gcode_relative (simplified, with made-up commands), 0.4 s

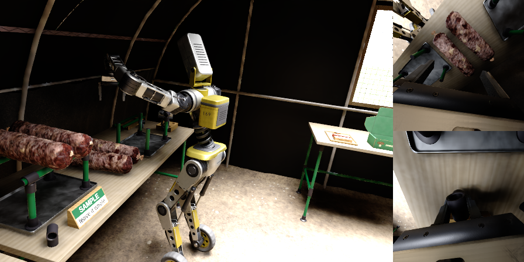R 477 -316 62, 0 0 -100, 89 45 0, 35. L 381 349 387, 0 0 -100, 64 77 0, 110. Base. Camera -734 1470 732, 44 -85 -30, -87 -49 11

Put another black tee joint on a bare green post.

T1 G91 G1 X20.8 Y46.7 Z64.3 A0.1 B-0.2 C-13.0 S25.6
